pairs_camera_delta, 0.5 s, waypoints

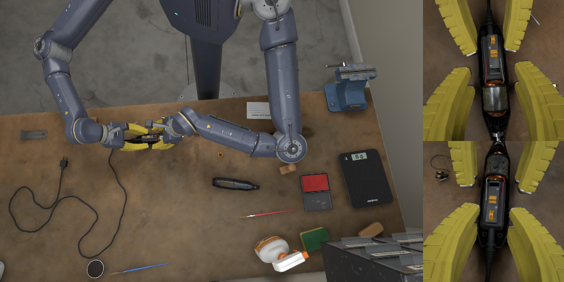R -274 -6 995, 70 12 71, 7 97 -23, 37. L -219 -13 985, -60 22 77, -8 -97 21, 56. Camera 991, 0 -23 -97

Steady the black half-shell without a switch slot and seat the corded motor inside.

R: position x=+0 y=+0 z=+1 rotation rx=+0.0 ry=+0.0 rz=+0.1 grip=-8 | L: position x=-10 y=-12 z=-18 grip=-1
